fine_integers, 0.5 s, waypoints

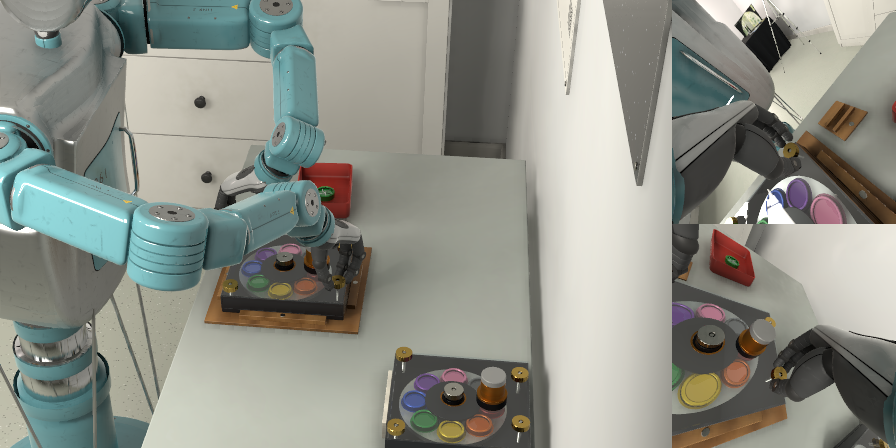R 516 -49 60, -1 -1 -100, 63 77 -1, 16, tips 13 31 124, 23 61 125, 7 64 125. L 350 77 63, 1 1 -100, 97 -24 1, 27, tips 16 -26 124, 24 -68 125, 6 -68 125. Base. Camera 690 -1465 1150, -10 82 -57, 99 12 -1
51619,-4896,6034,-10572,-29549,199,1613,1348,3127,12375,2346,6128,12494,676,6352,12500,35007,7748,6300,-24716,-19388,-186,2685,1556,-2601,12427,2375,-6766,12501,637,-6805,12546,0,0,0

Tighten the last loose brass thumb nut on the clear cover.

51864,-4865,6043,-22982,-21354,81,114,1765,4505,11979,2242,5519,12310,574,5730,12195,34942,7789,6281,-13269,-28422,-164,2673,1533,-2578,12428,2372,-6774,12500,634,-6781,12541,-11,-9,-1
